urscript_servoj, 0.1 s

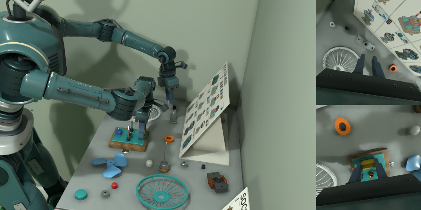R joints 72 0 -96 70 -105 79 -92, 449 66 51, 0 0 -100, -26 -97 0, 35. L joints 77 37 -87 75 -107 77 -125, 583 239 113, 17 5 -98, 25 -97 0, 22. Torso joints 443. Base. Camera 274 -1269 882, 15 87 -46, 99 -13 8
servoj([1.2587, -0.0021, -1.6675, 1.2257, -1.8324, 1.3795, -1.6105]) # right
rq_move(174) # right
servoj([1.3392, 0.6420, -1.5171, 1.3053, -1.8728, 1.3367, -2.1899]) # left
rq_move(205) # left
set_torso([0.443])
set_base([0.000, 0.000, 0.0000])

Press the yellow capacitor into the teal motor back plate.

servoj([1.2420, -0.0102, -1.6790, 1.1999, -1.8416, 1.3633, -1.6210]) # right
rq_move(255) # right
servoj([1.3388, 0.6388, -1.5166, 1.2973, -1.8707, 1.3363, -2.1950]) # left
set_base([0.000, 0.000, 0.0001])
